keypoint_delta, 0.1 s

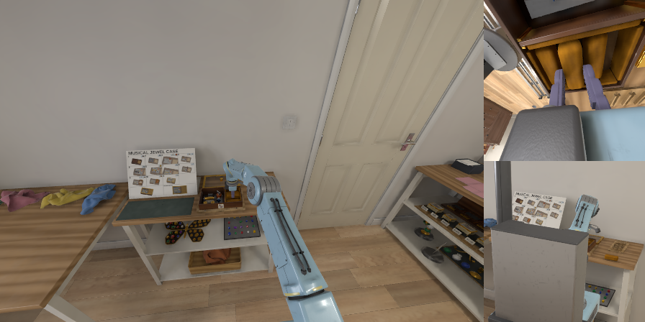R -53 667 708, 0 100 -1, -10 1 100, 26. Base. Camera 1534, 0 52 85, 100 0 0

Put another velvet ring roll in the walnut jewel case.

R500506500499499508501499492
